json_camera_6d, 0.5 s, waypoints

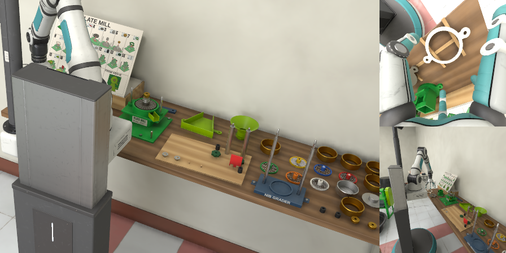R -621 -141 1990, -12 84 53, 35 -46 81, 144, tips 0 -80 147, 113 -37 129, 47 64 147, -47 64 147, -112 -36 130. Base. Camera 1119, 13 -84 -53
{"arm": {"position": [-0.621, -0.141, 1.990], "rotation": [-0.927, -0.289, 0.240, 0.355, -0.465, 0.811], "gripper": 0.144, "thumb": [0.000, -0.080, 0.147], "index": [0.113, -0.037, 0.129], "middle": [0.047, 0.064, 0.147], "ring": [-0.047, 0.064, 0.147], "little": [-0.112, -0.036, 0.130]}, "base": [0.000, 0.000, 0.000]}

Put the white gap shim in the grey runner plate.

{"arm": {"position": [-0.642, -0.130, 1.996], "rotation": [-0.926, -0.295, 0.236, 0.354, -0.463, 0.812], "gripper": 0.144, "thumb": [0.000, -0.080, 0.147], "index": [0.113, -0.037, 0.129], "middle": [0.047, 0.065, 0.147], "ring": [-0.047, 0.065, 0.147], "little": [-0.113, -0.036, 0.129]}, "base": [0.000, 0.000, 0.000]}
